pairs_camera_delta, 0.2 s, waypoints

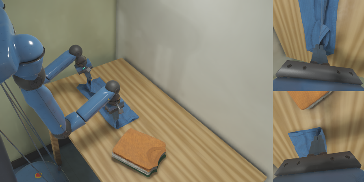R -116 146 1590, 2 73 68, -80 42 -43, 2. L -295 -88 1773, 21 61 76, -88 45 -12, 2. Base. Camera 2016, 6 -77 -64

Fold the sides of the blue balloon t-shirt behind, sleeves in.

R: position x=-7 y=+5 z=-5 rotation rx=+1.0 ry=+0.7 rz=-0.7 grip=-2 | L: position x=-18 y=+7 z=-10 rotation rx=+0.3 ry=-2.5 rz=-4.0 grip=-2 | base forward=+0 left=+0 turn_left=+0.0
